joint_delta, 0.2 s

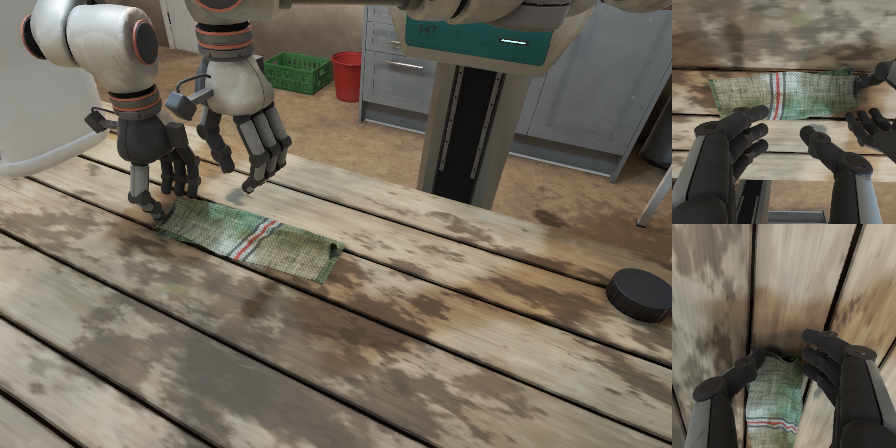R joints -65 147 30 77 -53 57 6, 611 -322 27, -4 -1 -100, -97 -24 5, 42, tips 0 -31 145, 23 29 147, 0 29 146, -23 29 147. L joints 92 -22 -88 28 -91 92 -43, 595 -178 115, 0 0 -100, -5 -100 0, 36, tips 0 28 145, 23 -26 147, 0 -26 147, -23 -26 146. Torso joints 508. Base. Camera 965 147 402, -70 -35 -62, -46 89 2

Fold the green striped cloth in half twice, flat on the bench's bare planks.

R501494504507488486477489t500512497i500494499m500494499r500494499 L500500500500500500500501t500500500i500500500m500500499r500500500 B500500500
